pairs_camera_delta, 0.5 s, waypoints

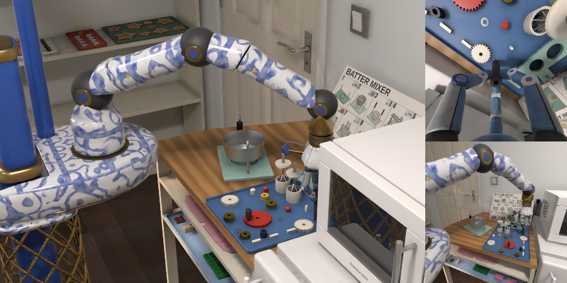R 271 137 1621, 4 90 44, 81 -29 51, 13, tips 0 -15 146, 13 8 146, -11 7 146. Base. Camera 1753, -4 -89 -45

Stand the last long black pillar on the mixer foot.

position x=-12 y=-93 z=-33 rotation rx=-0.3 ry=-3.9 rz=-1.7 grip=-13 thumb thumb_x=+0 thumb_y=+12 thumb_z=-6 index index_x=-15 index_y=-8 index_z=-9 middle middle_x=+15 middle_y=-8 middle_z=-9 | base forward=+0 left=+0 turn_left=+0.0
